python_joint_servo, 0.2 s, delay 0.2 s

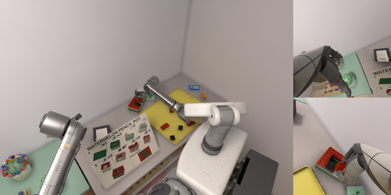R joints 33 29 0 81 35 -76 -9, 740 -402 881, 0 0 -100, 96 27 0, 14, tips 15 29 134, 16 71 135, 7 48 67, -11 47 60. L joints 62 70 -28 124 71 -98 59, 606 296 1238, 0 0 -100, -100 0 0, 104, tips 9 10 133, 25 -112 135, 6 -113 135, -11 -113 131. Torso joints 762. Base. Camera 17 417 1913, 46 -57 -68, -79 -62 -1
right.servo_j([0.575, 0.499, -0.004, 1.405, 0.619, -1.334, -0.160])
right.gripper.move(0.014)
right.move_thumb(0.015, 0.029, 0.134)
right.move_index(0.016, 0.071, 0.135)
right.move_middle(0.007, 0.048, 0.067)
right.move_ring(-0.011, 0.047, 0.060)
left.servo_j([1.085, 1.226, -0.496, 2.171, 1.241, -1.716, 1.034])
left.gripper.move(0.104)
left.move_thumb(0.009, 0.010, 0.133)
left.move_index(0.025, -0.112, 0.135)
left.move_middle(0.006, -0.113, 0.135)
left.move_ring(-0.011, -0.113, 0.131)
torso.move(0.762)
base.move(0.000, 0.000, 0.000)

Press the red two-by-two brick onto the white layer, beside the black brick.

right.servo_j([0.555, 0.492, -0.047, 1.441, 0.533, -1.319, -0.144])
right.gripper.move(0.000)
right.move_thumb(0.017, 0.053, 0.127)
right.move_index(0.020, 0.048, 0.127)
